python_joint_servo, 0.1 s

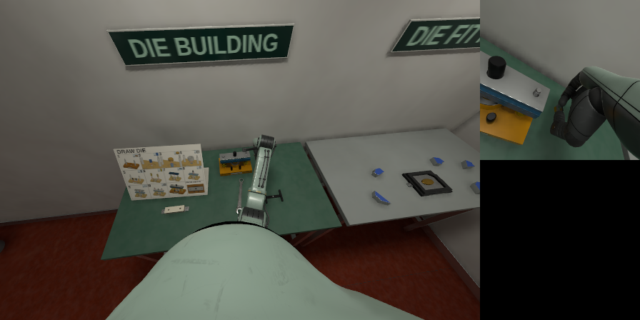R joints 19 26 84 8 -74 -13, 719 -170 90, 0 -1 -100, 100 -10 0, 4, tips 22 39 128, 25 70 130, 8 53 78, -13 50 70. Torso joints 723. Base. Head -6 52. Camera 104 -8 846, 61 -6 -79, -10 -99 0
arm.servo_j([0.329, 0.451, 1.471, 0.137, -1.293, -0.226])
arm.gripper.move(0.004)
arm.move_thumb(0.022, 0.039, 0.128)
arm.move_index(0.025, 0.070, 0.130)
arm.move_middle(0.008, 0.053, 0.078)
arm.move_ring(-0.013, 0.050, 0.070)
torso.move(0.723)
base.move(0.000, 0.000, 0.000)
head.move(-0.101, 0.909)

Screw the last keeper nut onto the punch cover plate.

arm.servo_j([0.335, 0.475, 1.500, 0.239, -1.380, -0.368])
arm.gripper.move(0.000)
arm.move_thumb(0.022, 0.042, 0.127)
arm.move_index(0.025, 0.066, 0.129)
arm.move_ring(-0.013, 0.050, 0.069)
